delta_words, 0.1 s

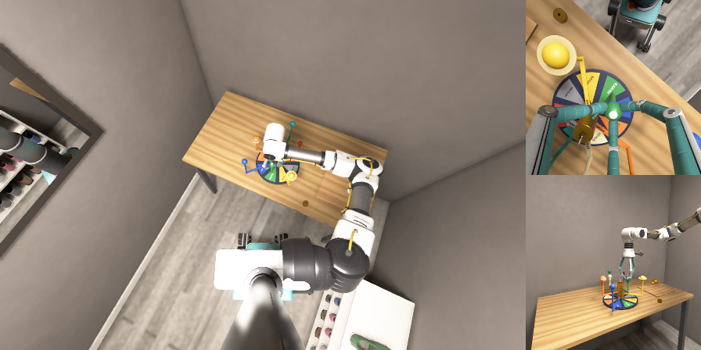R 44 1061 469, 0 100 0, -97 0 26, 20, tips 0 -16 198, 14 9 199, -14 8 199. Base. Camera 2026, 0 93 36, 100 0 0

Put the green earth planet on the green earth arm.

R left 2 down 7 near 5 tipaway 2 tipright 1 close 15t500515495i478486490m522487491 B500500500
